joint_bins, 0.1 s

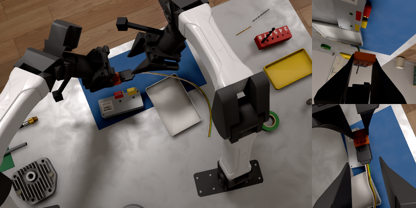R joints 11 26 76 82 54 101, 412 -96 162, -16 57 -80, 98 3 -18, 51. L joints 34 25 81 47 53 -42, 397 -20 114, -3 -70 -71, 99 5 -10, 33. Camera 127 -97 902, 22 -5 -98, -21 -98 0

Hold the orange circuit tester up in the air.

128 128 128 128 128 128 173 128 128 128 128 128 128 77
